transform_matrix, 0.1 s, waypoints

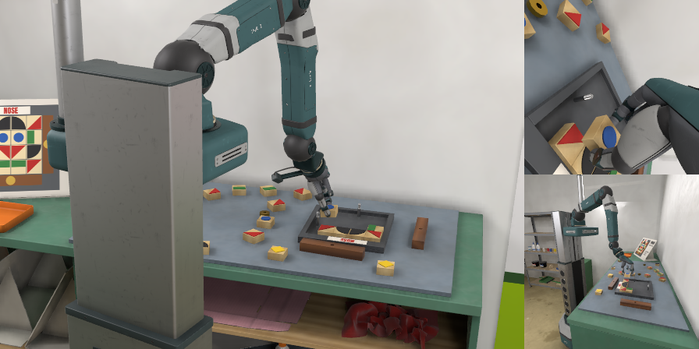R 576 -75 95, 12 -36 -93, 95 32 0, 22, tips 15 22 125, 15 72 125, 7 45 63. Base. Camera -1081 -833 821, 82 47 -33, 51 -86 2
matrix: -0.301 0.946 0.121 0.576 0.877 0.324 -0.355 -0.075 -0.375 0.000 -0.927 0.095; gripper: 0.022; thumb: 0.015 0.022 0.125; index: 0.015 0.072 0.125; middle: 0.007 0.045 0.063
base: 0.000 0.000 0.000

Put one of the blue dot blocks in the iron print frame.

matrix: -0.240 0.966 0.099 0.645 0.894 0.260 -0.366 -0.131 -0.379 0.000 -0.925 0.083; gripper: 0.007; thumb: 0.016 0.033 0.123; index: 0.016 0.061 0.123
